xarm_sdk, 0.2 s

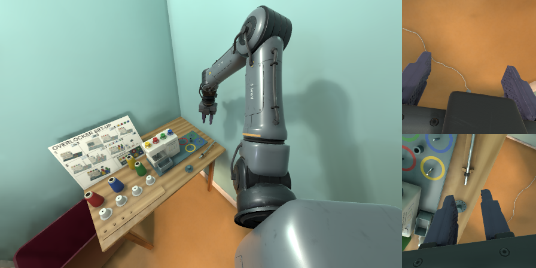R 171 -721 297, 0 0 -100, -98 22 0, 32. L 463 -7 9, 0 0 -100, 0 -100 0, 94. Base. Head -86 44. Camera 166 -82 803, 5 -72 -69, -100 -7 0
right.set_servo_cartesian([170.7, -721.5, 296.7, -179.9, 0.0, -102.5])
right.set_gripper_position(290)
left.set_servo_cartesian([463.2, -7.3, 9.3, -180.0, 0.0, 0.0])
left.set_gripper_position(850)
base.move(0.0, 0.0, 0.0)
head.move(-86.0, 43.8)

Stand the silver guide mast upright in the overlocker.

right.set_servo_cartesian([169.6, -721.8, 269.7, -179.8, 1.1, -105.0])
left.set_servo_cartesian([463.2, -7.1, 9.0, -180.0, 0.0, 0.0])
